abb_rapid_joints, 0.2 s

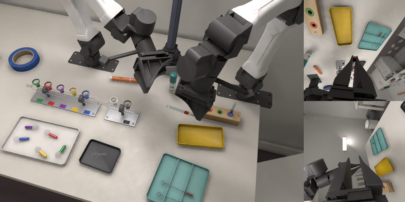R joints 75 -18 148 -27 129 -96, 287 -7 211, 80 57 -17, 1 -30 -95, 26. L joints 37 -10 107 63 88 -54, 303 153 155, 25 -23 -94, 97 -1 26, 9. Camera 715 129 776, -56 -16 -81, -27 96 0
T_ROB_R: MoveAbsJ [74.5,-17.8,147.6,-27.3,128.5,-96.4], vmax, fine, tool0;
T_ROB_R: g_MoveTo 26.4;
T_ROB_L: MoveAbsJ [37.4,-10.3,107.2,63.3,88.5,-54.5], vmax, fine, tool0;
T_ROB_L: g_MoveTo 8.5;

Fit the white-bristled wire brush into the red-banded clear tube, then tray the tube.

T_ROB_R: MoveAbsJ [71.6,-21.8,136.8,-0.9,121.0,-91.4], vmax, fine, tool0;
T_ROB_L: MoveAbsJ [31.9,-9.6,111.3,65.4,86.9,-53.9], vmax, fine, tool0;
T_ROB_L: g_MoveTo 6.5;
